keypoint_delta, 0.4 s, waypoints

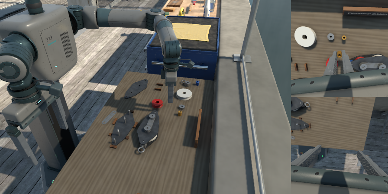R -301 477 433, 0 100 0, -32 0 -95, 128. L 94 657 850, 1 100 0, -10 0 -99, 17. Base. Camera 739, -3 60 80, 100 4 0

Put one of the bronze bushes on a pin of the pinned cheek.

R500500500499500500499499500 L350499446499501516496501483 B500500500
